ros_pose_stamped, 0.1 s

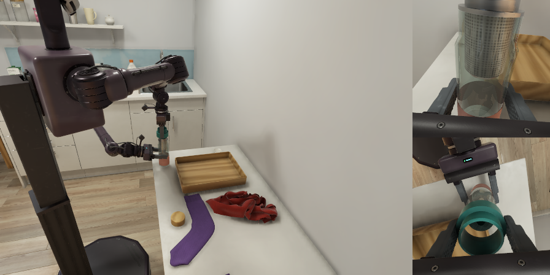R 464 26 216, 0 0 -100, 61 79 0, 63. L 468 24 76, 86 -44 -24, -46 -89 0, 61. Base. Camera -145 -933 794, 62 63 -47, 73 -69 5
right_pose: {position: {x: 0.4641, y: 0.0264, z: 0.2158}, orientation: {x: -0.321, y: -0.947, z: 0.002, w: 0.001}}
right_gripper: {position: 0.0633}
left_pose: {position: {x: 0.4682, y: 0.0236, z: 0.0764}, orientation: {x: 0.765, y: -0.187, z: 0.599, w: 0.144}}
left_gripper: {position: 0.0612}
base: {forward: 0.0000, left: 0.0000, turn_left: 0.000}

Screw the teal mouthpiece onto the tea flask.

right_pose: {position: {x: 0.4647, y: 0.0255, z: 0.2052}, orientation: {x: -0.319, y: -0.948, z: -0.001, w: 0.003}}
right_gripper: {position: 0.0535}
left_pose: {position: {x: 0.4681, y: 0.0229, z: 0.0768}, orientation: {x: 0.766, y: -0.187, z: 0.598, w: 0.144}}
left_gripper: {position: 0.0515}
